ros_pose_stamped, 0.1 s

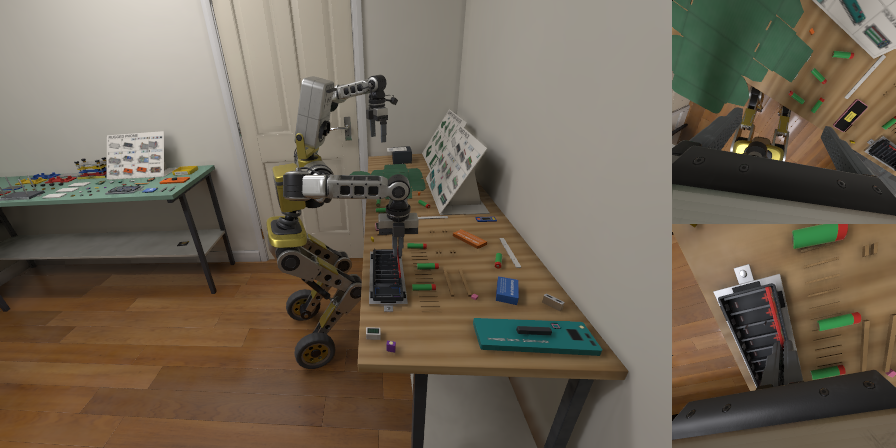R 183 -595 66, -1 0 -100, 94 -35 0, 3. L 337 -53 288, 0 0 -100, 0 -100 0, 110. Base. Camera -164 -1367 612, 18 87 -46, 96 -25 -9
right_pose: {position: {x: 0.1834, y: -0.5952, z: 0.0659}, orientation: {x: -0.822, y: -0.569, z: 0.002, w: 0.001}}
right_gripper: {position: 0.0030}
left_pose: {position: {x: 0.3370, y: -0.0530, z: 0.2880}, orientation: {x: -1.000, y: 0.000, z: 0.000, w: 0.000}}
left_gripper: {position: 0.1100}
base: {forward: 0.0000, left: 0.0000, turn_left: 0.000}

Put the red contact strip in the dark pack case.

right_pose: {position: {x: 0.1834, y: -0.5952, z: 0.0614}, orientation: {x: -0.822, y: -0.569, z: 0.002, w: 0.001}}
right_gripper: {position: 0.0000}
